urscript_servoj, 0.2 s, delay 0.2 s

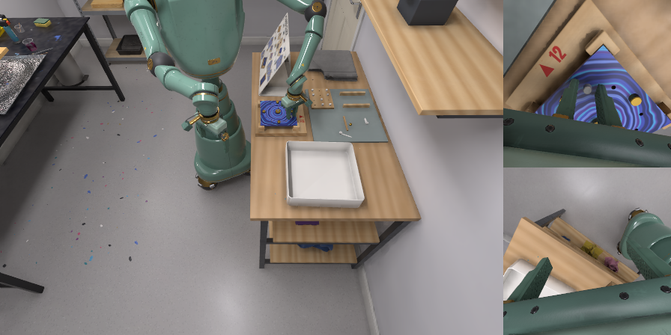R joints 65 3 -32 46 76 -128 -50, 598 -153 1058, 0 0 -100, -89 -45 0, 110. L joints 74 43 -116 86 93 -60 -105, 423 283 867, -1 0 -100, 14 -99 0, 26. Torso joints 470. Base. Camera 1249 -270 1797, -54 22 -82, 39 92 -2
servoj([1.1389, 0.0462, -0.5617, 0.7953, 1.3190, -2.2321, -0.8773]) # right
rq_move(0) # right
servoj([1.2921, 0.7513, -2.0285, 1.5005, 1.6224, -1.0555, -1.8336]) # left
rq_move(195) # left
set_torso([0.470])
set_base([0.000, 0.000, 0.0000])

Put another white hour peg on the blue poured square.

servoj([1.1375, 0.0457, -0.5627, 0.7957, 1.3178, -2.2305, -0.8772]) # right
servoj([1.3456, 0.8432, -2.0409, 1.5974, 1.6309, -1.0855, -1.7802]) # left
